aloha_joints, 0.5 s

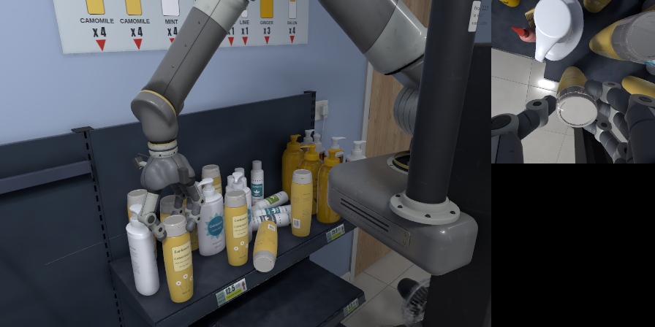R joints -66 35 -11 107 -4 45 101, 353 440 206, 2 -2 -100, 47 -88 2, 55, tips 0 -35 175, 30 24 176, 0 44 178, -30 24 176. Torso joints 892. Base. Camera -368 568 601, 86 -38 -33, -41 -91 -3
[-1.152, 0.620, -0.195, 1.860, -0.062, 0.791, 1.758, 0.36, 0.000, -0.035, 0.175, 0.030, 0.024, 0.176, 0.000, 0.044, 0.178, -0.030, 0.024, 0.176, 0.892, 0.000, 0.000, 0.000]

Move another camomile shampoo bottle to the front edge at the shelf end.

[-1.147, 0.619, -0.195, 1.867, -0.060, 0.784, 1.753, 0.54, 0.000, -0.054, 0.175, 0.030, 0.047, 0.178, 0.000, 0.051, 0.178, -0.030, 0.047, 0.177, 0.891, 0.000, 0.000, 0.000]
